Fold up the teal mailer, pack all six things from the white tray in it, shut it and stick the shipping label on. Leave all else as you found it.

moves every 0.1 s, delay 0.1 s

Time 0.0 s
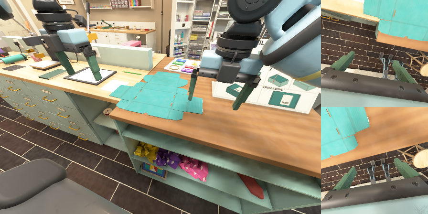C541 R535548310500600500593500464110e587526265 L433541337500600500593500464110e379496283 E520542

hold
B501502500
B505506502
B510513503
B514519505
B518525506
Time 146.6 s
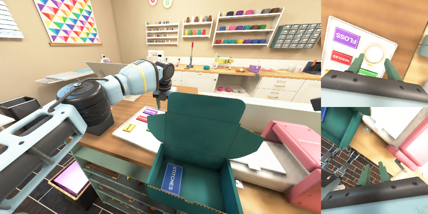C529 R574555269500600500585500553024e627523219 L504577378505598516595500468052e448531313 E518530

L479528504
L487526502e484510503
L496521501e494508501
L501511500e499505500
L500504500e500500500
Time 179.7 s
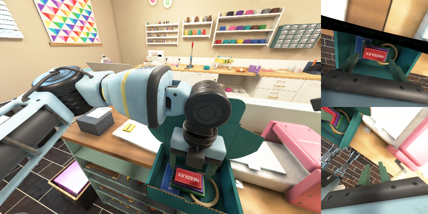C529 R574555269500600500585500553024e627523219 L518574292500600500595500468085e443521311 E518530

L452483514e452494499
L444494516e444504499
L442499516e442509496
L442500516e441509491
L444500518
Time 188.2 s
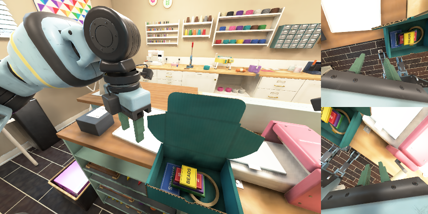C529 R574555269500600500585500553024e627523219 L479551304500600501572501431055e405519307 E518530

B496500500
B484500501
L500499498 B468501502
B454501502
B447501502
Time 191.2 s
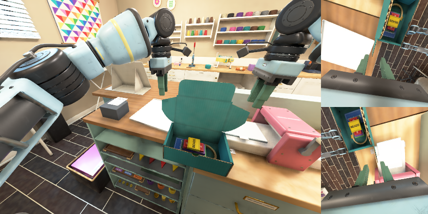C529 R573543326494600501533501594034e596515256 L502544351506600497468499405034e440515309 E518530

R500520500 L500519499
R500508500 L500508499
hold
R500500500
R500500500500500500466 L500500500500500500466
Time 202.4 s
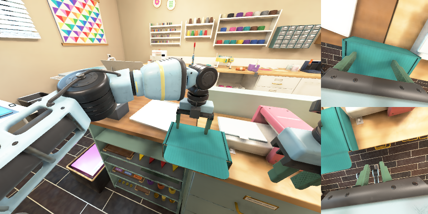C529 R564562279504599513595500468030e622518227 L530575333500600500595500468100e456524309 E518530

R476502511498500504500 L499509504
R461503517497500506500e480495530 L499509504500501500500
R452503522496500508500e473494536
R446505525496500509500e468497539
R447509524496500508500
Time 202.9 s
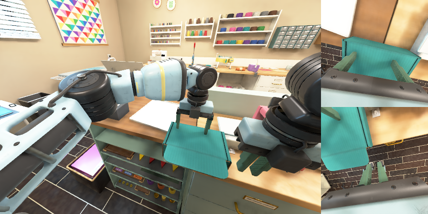C529 R546563288495600508594508468018e614517239 L530575334500600500594500467100e457524310 E518530

R461521518497500506500
R479534511498500504500
R493538506 L499510503
R498535503e502515504 L499511503
R500532504e503512502
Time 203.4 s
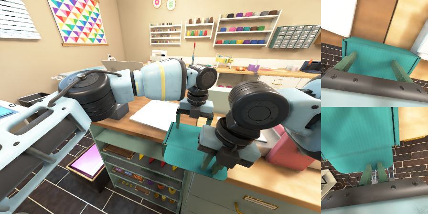C529 R531576294487599505593513467018e604523253 L530575334500600500594500467100e457524310 E518530

R501533504 L499511503
R502531505
R503531506501500500500 L499510504
R503528510509502497500 L499510504500501500500
R504524515518503494500 L499509504
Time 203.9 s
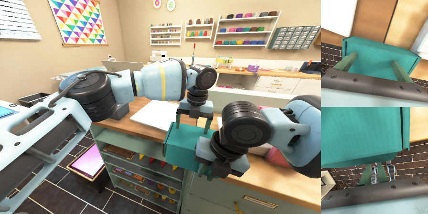C529 R531586295488599507594513467017e605528255 L530575335500600500595500467100e457525311 E518530

R504517516522503494500 L500508502
R504501513522503494500e498489498 L501506502
R504491511516503495500 L500504502
R504482511511503497500 L500501502
R504475510507502499500 L500499501
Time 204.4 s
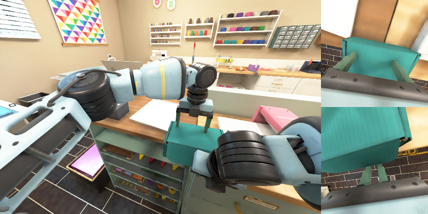C529 R532589298500593538594513468018e604525254 L530574335500600500594500466100e457524309 E518530

R504473509504501499500 L500499501
R504473509 L501500501
R504475509 L501501502
R505477511 L501501502
R506480512500501501500 L501502502
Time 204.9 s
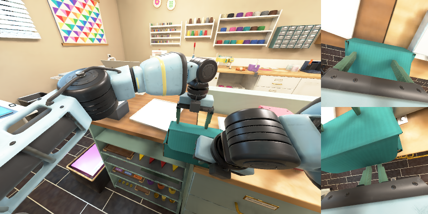C529 R533577301501591541594514468018e604520252 L530570336501600500594499467100e458523309 E518530

R506488513496500502500e499495498 L501503501
R506494513493500502500 L500505500
R505499510491499503500 L500506499
R504502507489499504500 L500506498
R503504504490499504500
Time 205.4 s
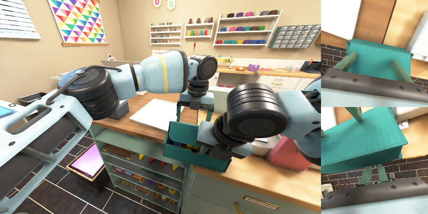C529 R534574306496595529594514468018e603519252 L531569337501600500594499467100e459522308 E518530

R503505502493500503500 L500506498
R503506501497500501500 L500505498
hold
L500505498
hold
R502504502
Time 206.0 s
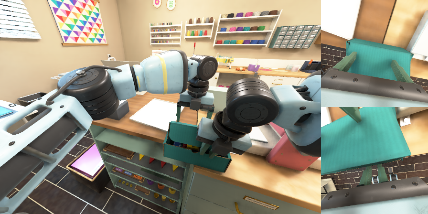C529 R534575306493597521594514467017e603521253 L531569337501600500594499467100e459522308 E518530

R502500502
R503497502
R504497506500498501500
R505499510501497500500 L500505499
R505503509501498500500 L499507501500499501500
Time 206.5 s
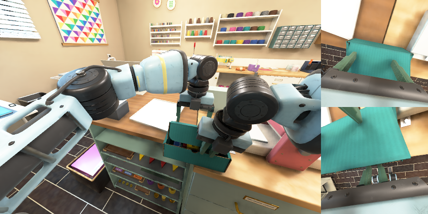C529 R535574307492598520594514469018e603521253 L531569337501600500594499467100e458522308 E518530

R504505507 L498508502500497501500
L497509502
L498510501
L497512500
L498512500
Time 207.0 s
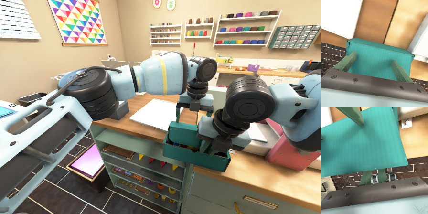C529 R535574308492598520595514470017e603522254 L530571337500600501595500469100e458523309 E518530

L499508500
hold
hold
R504498496
R506491487 L499505501e498497500
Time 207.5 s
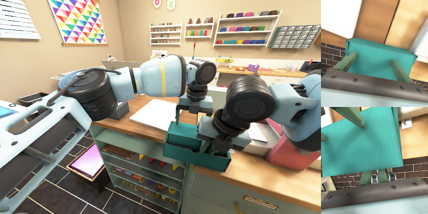C529 R535574307492598520595514470017e603522254 L530572336500600501595500469100e457524309 E518530

R516484478499500499500e516489481 L499507500e498500501
R529478477498500498500e521488474 L499508498e497504503
R542480485495500498500e521494474 L499509497e497502503
R551483495491499497500e518499479 L499509498e497502502
R554486501490499496500e513500484 L500510498
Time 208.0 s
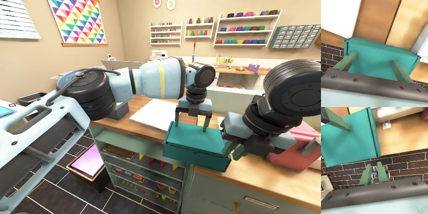C529 R549565298494599515595510470018e611518243 L529575335500600500595500469100e456523309 E518530

R552487502491500496500 L500510498
R545489502492500496500 L500509498499500500500
R535491502493500497500
R520495502
hold
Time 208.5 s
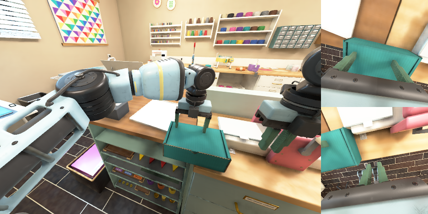C529 R572559299499600500595501470018e616519237 L529575335500600502595500469100e456524309 E518530

hold
hold
hold
R500501501500500500482 L500496498498500500460
L498482498498499500460
R500500500 L488466499499497500460
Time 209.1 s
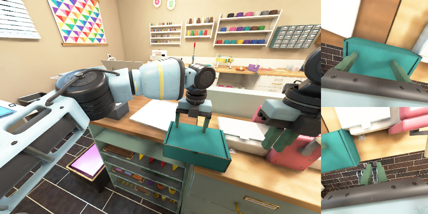C529 R573559298500600500595500470008e616519237 L529574335500600501595500469089e456523309 E518530

R498499499 L474460499499495500460
R488499498 L458471500499491500460e460482502
R477499496 L446486501500488500473e446488504
R464499494 L439494501500486500500e440494503
R455498492 L438495500500486500500e440497499
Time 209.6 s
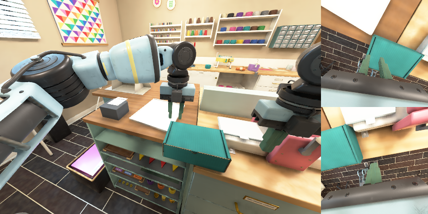C529 R566559297500600500595500470000e615518238 L509560335500600500599500484026e440516310 E518530

R449499491 L439496500499486501500e442499494
R449499491 L439495500499487501500e445502491
R456499492 L440495500499487500500e447503488
R466499494 L442496500500487500500e450504485
R481499497 L450497500500489501500e459504485
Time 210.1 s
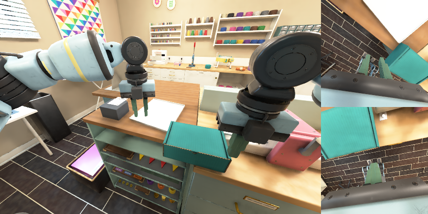C529 R541558293500600500595500470000e604513248 L477557336501600500600499510026e409516307 E518530

R494500499 L461497500499491501500
L479498500
hold
hold
hold
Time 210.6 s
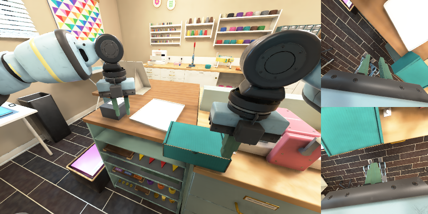C529 R538558293500600500595500470000e601512250 L463556336500600500598500520026e395517302 E518530

hold
B503496500
B508490500
B514483501
B519477501
B524471501
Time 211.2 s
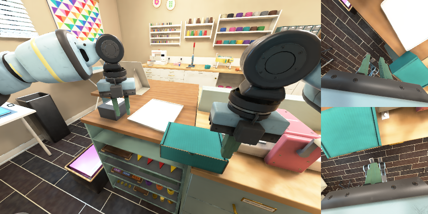C529 R538558293500600500595500470000e602512250 L463556336500600500598500520026e396517302 E518530

B527468501
B528466501
B527466501
B526468502
B524471502
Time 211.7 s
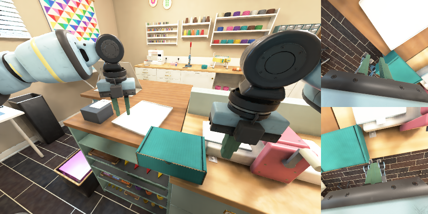C529 R538558293500600500595500470000e601512249 L463556336500600499598500520026e395517301 E518530

B520475501
B515481500
B510488500
hold
hold
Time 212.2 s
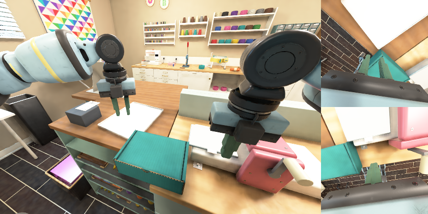C529 R538558293499600500595500470000e601512250 L463556336499600499598501520026e395517302 E518530

hold
hold
hold
L492501510500503506500
L481503520500505512500
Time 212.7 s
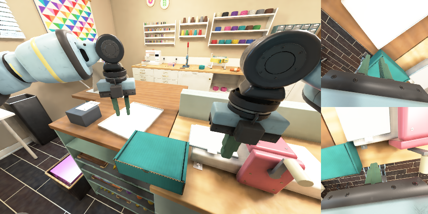C529 R538558293500600500595500470000e601512250 L463556336500600500598500520026e395517302 E518530

L472505530500508518500
L466505538500510522500
L462505544500512526500e525495508
L460505546500513527500e526496508
L459503547501513528500e526499508
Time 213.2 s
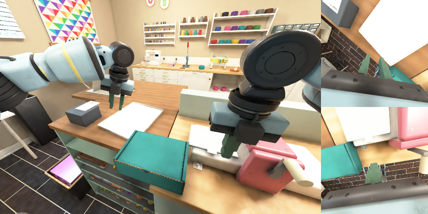C529 R538558293500600500595500470000e601512250 L448559353466594502594533505026e405516305 E518530

L459503548501512528500e526502508
L460502549501513528500
L460503547501513527500
L461507541501511523500
L465511533501508518500
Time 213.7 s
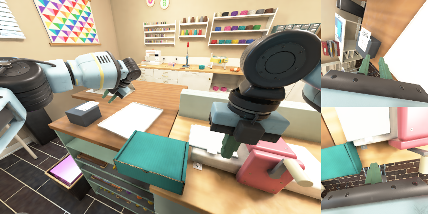C529 R538558293500600500595500470000e601512250 L427560379427567515565575486026e418519310 E518530

L473514521501505511500
L481513511
L490508505
hold
L500501500500501500500
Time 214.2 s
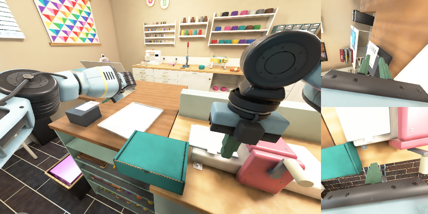C529 R538558293500600500595500470000e601512250 L414566389418553522550585482026e418525312 E518530

hold
hold
hold
hold
L496506505502500506500e507504502
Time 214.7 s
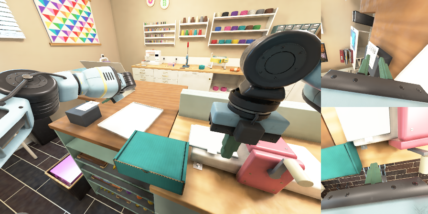C529 R538558293500600500595500470000e601512250 L414566389418553522550585482026e418525312 E518530

L491513510504501511500
L485517513504501512500
L480515513503501509500e499521504
L479512509502501505500
L481507506
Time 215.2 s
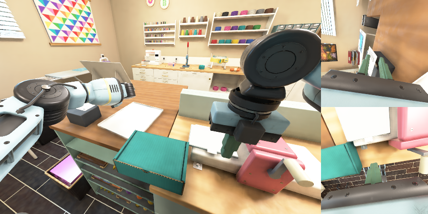C529 R538558293500600500595500470000e601512250 L407573394411538526536592486026e420531314 E518530

L490503503
hold
hold
hold
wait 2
L500500500500500500474
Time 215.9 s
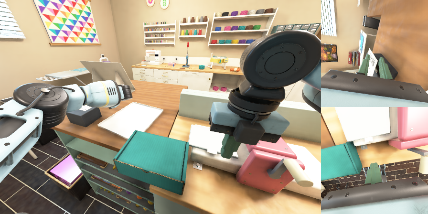C529 R538558293500600500595500470000e601512250 L403574395411537527535593486026e418534314 E518530

hold
hold
hold
hold
hold
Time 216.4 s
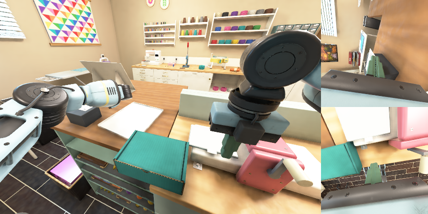C529 R538558293500600500595500470000e601512250 L403573396411537527534593487000e418533314 E518530

hold
L500502500
L500501500
L501499500
L501491502
L503479506
L505466507500502499500
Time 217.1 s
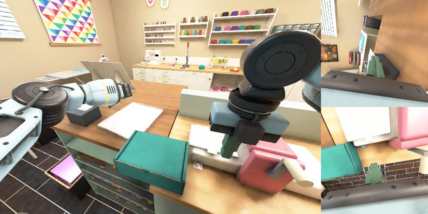C529 R538558293500600500595500470000e601512250 L403571396411537527535593486000e418533314 E518530

L507455503499505499500
L509458496498510499500
L512477489497515499500
L513492485497518499500
L514496484497519498500e460492484
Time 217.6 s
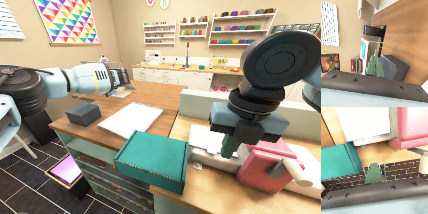C529 R538558293500600500595500470000e601512250 L408554394418540541533592477000e412522310 E518530

L516497481496521498500e458500483
L521499477495526498500e454505479
L525499472494531497500e452508475
L530500467494536496500e450517472
L533499464493539496500e452523470
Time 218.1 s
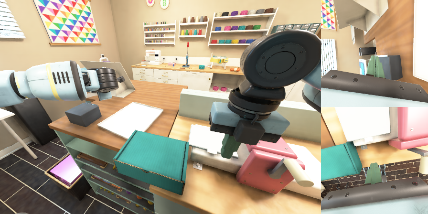C529 R538558293500600500595500470000e601512250 L420552381447548570520587456000e388521299 E518530

L535500461493540496500e458527470
L536499459493541496500e463524468
L538500458494542496500
L541500457496542496500
L543501455498542495500
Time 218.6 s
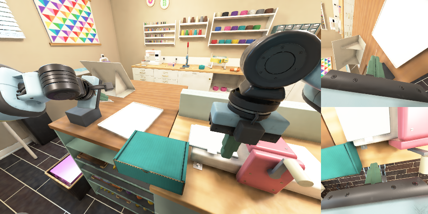C529 R538558293500600500595500470000e601512250 L439551359510558581486581443000e367533283 E518530

L545502454500542494500
L547502453501543494500
R499500501 L547503452502543493500
R492501506501500503500 L546503452503541492500
R482501512502500506500 L544502452503540492500
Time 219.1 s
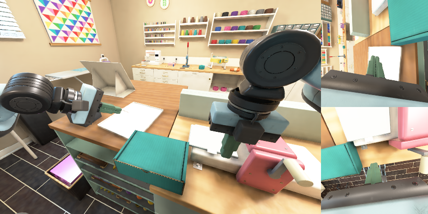C529 R537558293499600500595501470000e601512250 L462552333568553550458584467000e358540272 E518530

R473502518502501508500 L541501452503540493500
R467502522503501510500 L539501453503539493500
R467502522503501510500 L538504455502537493500
R473501518503500508500e488504510 L537509456502536493500
R483501511502500506500 L530515465502528495500
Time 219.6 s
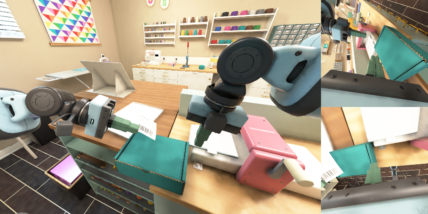C529 R522559303484599505593517469000e595515257 L483554308590543495458590503000e362541278 E518530

R493500504 L519519480501515497500
L510517491500506499500
hold
hold
hold
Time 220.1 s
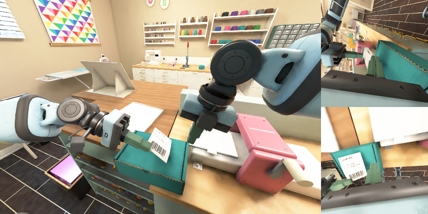C529 R519559305480598506593521469000e593516258 L490561300589539477463592513000e368543287 E518530

hold
hold
R499500500 L499501500
hold
hold
